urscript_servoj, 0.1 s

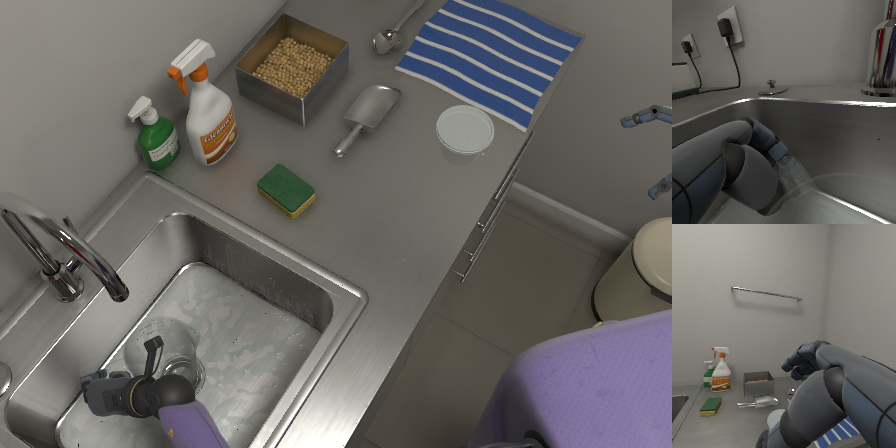R joints 59 37 -28 141 -130 78 -105, 423 -86 1240, 23 71 -66, 91 8 41, 83, tips 17 -11 104, 26 92 107, 7 92 107. L joints 1 49 14 71 3 -48 102, 421 753 855, 53 17 -83, 10 -99 -13, 1, tips 17 -28 105, 26 -45 107, 7 -45 107. Torso joints 376. Camera 1 451 1998, 48 -12 -87, -23 -97 0
servoj([1.0245, 0.6459, -0.4817, 2.4529, -2.2657, 1.3538, -1.8280]) # right
rq_move(0) # right
set_thumb([0.017, -0.011, 0.104]) # right
set_index([0.026, 0.092, 0.107]) # right
set_middle([0.007, 0.092, 0.107]) # right
servoj([0.0250, 0.8494, 0.2470, 1.2439, 0.0540, -0.8340, 1.7754]) # left
rq_move(251) # left
set_thumb([0.017, -0.028, 0.105]) # left
set_index([0.026, -0.045, 0.107]) # left
set_middle([0.007, -0.045, 0.107]) # left
set_torso([0.376])

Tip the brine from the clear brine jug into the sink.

servoj([0.0338, 0.8376, 0.2402, 1.2238, 0.0421, -0.8186, 1.7770]) # left
rq_move(255) # left
set_thumb([0.020, -0.066, 0.084]) # left
set_index([0.026, -0.019, 0.087]) # left
set_middle([0.007, -0.033, 0.100]) # left
